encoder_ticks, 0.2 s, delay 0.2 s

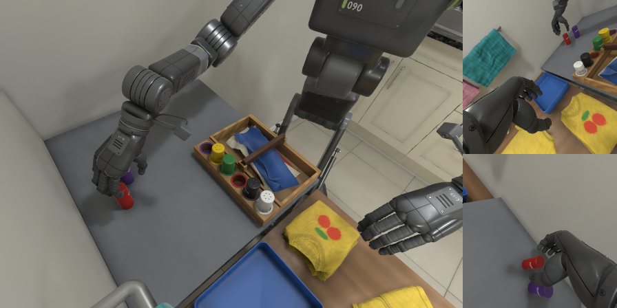R joints 46 22 -22 62 19 -66 11, 647 -326 124, -1 -10 -99, 100 -8 0, 54, tips 14 12 124, 21 81 125, 4 82 125, -13 82 121, -27 85 109. L joints 55 54 -63 101 73 -45 -4, 510 179 193, 12 -12 -98, -69 70 -17, 55, tips 15 -12 124, 21 -82 125, 4 -82 125, -13 -83 122, -27 -85 109. Torso joints 396. Base. Camera 810 -18 608, -58 -24 -78, -47 88 8
2572,2303,1797,2751,2263,1294,2178,54,14,12,124,21,81,125,4,82,125,-13,82,121,-27,85,109,2679,2660,1327,3199,2882,1541,2000,55,15,-12,124,21,-82,125,4,-82,125,-13,-83,122,-27,-85,109,396,0,0,2048

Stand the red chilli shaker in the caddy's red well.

2598,2304,1813,2652,2279,1357,2152,54,15,12,124,21,82,125,4,82,125,-13,82,121,-27,85,109,2679,2660,1327,3199,2882,1541,2000,56,15,-12,124,21,-81,125,4,-82,125,-13,-82,122,-27,-85,109,396,0,0,2048
